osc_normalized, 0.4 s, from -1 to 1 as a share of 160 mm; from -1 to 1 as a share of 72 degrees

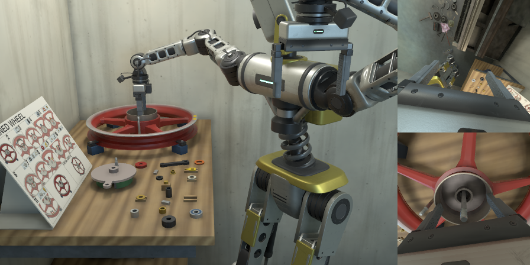R 171 -699 123, 0 0 -100, -56 -83 0, 103. L 340 350 433, 0 0 -100, 89 -46 0, 110. Base. Camera 939 884 616, -52 -79 -32, -83 56 -1

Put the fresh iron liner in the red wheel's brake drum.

[-0.001, 0.000, -0.062, 0.000, 0.000, 0.000, -1.00, 0.000, 0.000, 0.000, 0.000, 0.000, 0.000, -1.00, 0.000, 0.000, 0.000]
